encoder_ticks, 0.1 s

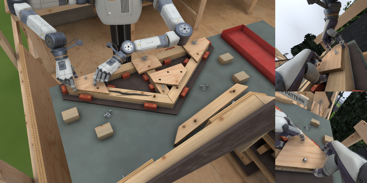R joints 110 56 -114 104 76 -48 55, 606 -239 52, -1 17 -99, 100 5 0, 46, tips 15 5 125, 15 88 126, 6 44 68, -10 40 60, -21 40 55. L joints 75 22 -85 99 20 -36 60, 608 -120 50, 41 -40 -82, -58 58 -57, 32, tips 15 -14 125, 15 -79 125, 6 -44 74, -10 -40 66, -21 -39 60. Torso joints 601. Camera 1254 7 817, -60 6 -80, 9 100 1
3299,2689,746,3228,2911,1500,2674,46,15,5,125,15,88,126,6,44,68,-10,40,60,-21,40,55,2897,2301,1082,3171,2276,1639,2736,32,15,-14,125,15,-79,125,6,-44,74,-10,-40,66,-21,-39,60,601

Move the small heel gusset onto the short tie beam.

3312,2690,752,3227,2928,1486,2663,31,16,15,125,16,79,126,6,44,65,-10,41,58,-21,40,54,2914,2298,1082,3171,2293,1633,2734,32,15,-14,124,15,-79,125,7,-44,74,-10,-41,66,-21,-39,60,601
